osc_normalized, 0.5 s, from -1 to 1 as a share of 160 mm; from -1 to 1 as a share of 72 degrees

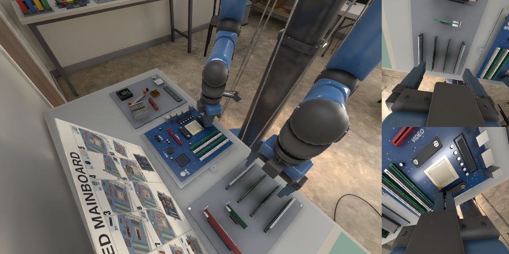R 342 -19 38, 0 0 -100, -41 -91 0, 8. L 399 262 126, 0 0 -100, 0 -100 0, 94. Base. Camera 675 271 556, -40 -47 -78, -78 62 3

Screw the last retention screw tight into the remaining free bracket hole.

[-0.002, 0.002, -0.001, 0.001, -0.003, -0.831, 1.00, 0.000, 0.000, 0.000, 0.000, 0.000, 0.000, -1.00, 0.000, 0.000, 0.000]
